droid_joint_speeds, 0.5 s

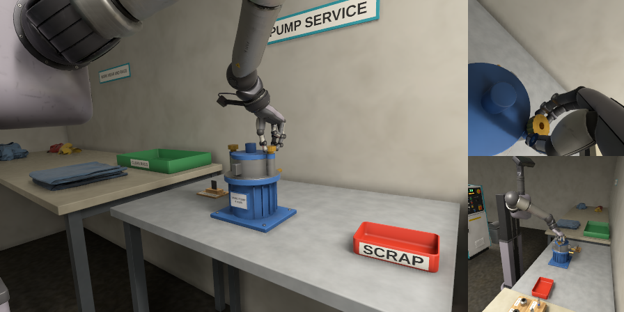R joints 130 55 31 122 53 50 -89, 488 -206 199, -1 -1 -100, 98 -20 -1, 21, tips 13 22 104, 21 55 105, 5 56 104, -9 36 47. Torso joints 823. Base. Camera -114 -596 292, 75 64 -15, 64 -76 -5

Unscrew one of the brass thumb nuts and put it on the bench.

[0.06, 0.04, -0.07, -0.03, 0.09, -0.20, -0.33, 0.92, 0.000, 0.000, 0.000, -0.002, -0.003, -0.002, 0.000, 0.000, 0.000, 0.000, 0.003, -0.001, 0.000, 0.000, 0.000, 0.000]
